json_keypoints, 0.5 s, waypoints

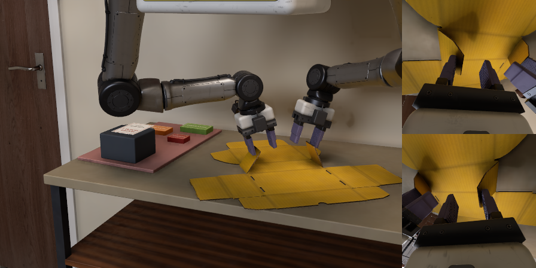R 453 18 77, -19 19 -96, 67 -69 -27, 50. L 365 106 68, 19 -20 -96, 68 -68 28, 50. Base. Camera -752 -427 451, 80 53 -27, 55 -84 0
{"right": {"points": [476.2, -4.4, 192.4, 429.3, 42.7, 86.4, 476.8, -5.7, 67.4]}, "left": {"points": [342.0, 130.0, 183.5, 388.8, 82.3, 77.9, 341.6, 129.7, 58.5]}, "base": [0.0, 0.0, 0.000]}

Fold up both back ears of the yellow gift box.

{"right": {"points": [469.3, 1.9, 141.1, 417.1, 54.4, 40.3, 463.6, 7.4, 16.3]}, "left": {"points": [350.1, 123.4, 142.0, 399.3, 73.6, 38.5, 352.5, 120.6, 17.1]}, "base": [-0.1, 0.1, 0.000]}
